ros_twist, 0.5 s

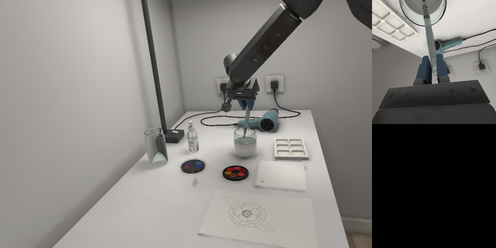R 466 -213 174, -14 -51 -85, 97 -26 0, 14. Camera 346 717 457, 34 -88 -34, -94 -32 -12

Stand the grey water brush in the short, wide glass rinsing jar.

twist: {linear: {x: 0.008, y: 0.028, z: -0.097}, angular: {x: 0.00, y: 0.00, z: 0.00}}
gripper: {position: 0.000}
